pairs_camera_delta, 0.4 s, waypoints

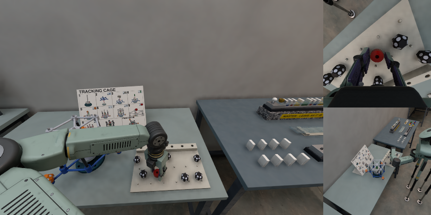R -21 298 554, 1 84 55, -84 -29 45, 40. Base. Camera 582, 0 -83 -55

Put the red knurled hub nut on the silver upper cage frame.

grip=-40
